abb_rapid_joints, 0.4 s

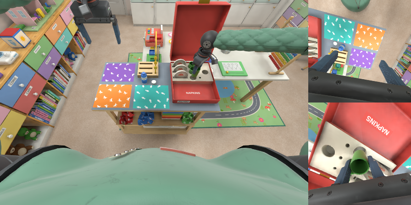R joints 91 55 -110 112 83 -71 13, 700 -282 873, 0 1 -100, -70 71 1, 43. L joints 92 55 -78 130 -80 100 -105, 579 202 1161, 0 0 -100, 0 100 0, 110. Torso joints 709. Base. Head 0 60. Camera 129 0 1451, 49 0 -87, 0 -100 0
T_ROB_R: MoveAbsJ [90.7,54.8,-110.3,111.8,82.6,-71.0,13.4], vmax, fine, tool0;
T_ROB_R: g_MoveTo 43.5;
T_ROB_L: MoveAbsJ [92.2,55.4,-77.5,129.6,-80.3,100.0,-104.8], vmax, fine, tool0;
T_ROB_L: g_MoveTo 110.0;
Set_torso [709.4];
Set_base [0.0,0.0,0.0];
Set_head [0.0,60.2];

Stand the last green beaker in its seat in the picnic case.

T_ROB_R: MoveAbsJ [89.2,54.4,-110.6,111.2,81.3,-69.9,13.6], vmax, fine, tool0;
T_ROB_R: g_MoveTo 40.5;
T_ROB_L: MoveAbsJ [92.3,55.4,-77.5,129.7,-80.3,100.0,-104.8], vmax, fine, tool0;
Set_base [0.1,0.0,0.0];
